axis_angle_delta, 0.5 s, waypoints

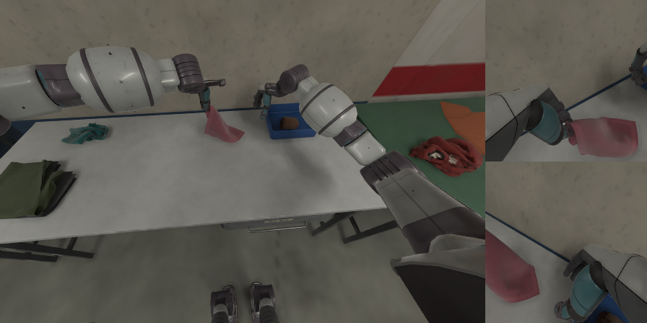R 835 -163 966, -4 24 -97, 98 18 1, 60, tips 21 17 153, 30 98 154, 6 98 154. L 799 93 1041, 12 1 -99, -99 -8 -12, 0, tips 20 -47 154, 31 -66 156, 7 -56 151. Base. Head -6 54. Camera 157 -7 1486, 58 -6 -81, -10 -100 0

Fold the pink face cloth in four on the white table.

right position: -5.4 0.7 0.6; rotation: 0.96 0.26 0.09 12.9; gripper: 6.0; thumb: 0.0 -0.1 0.0; index: 0.0 0.0 0.0; middle: 0.0 0.0 0.0
left position: -3.9 2.8 8.0; rotation: -0.01 -0.64 -0.77 3.9; thumb: 0.6 -3.9 -1.9; index: -0.3 3.0 -1.5; middle: 0.0 0.6 -0.3
base: 0.0 0.0 0.0
head: 0.1 -0.1
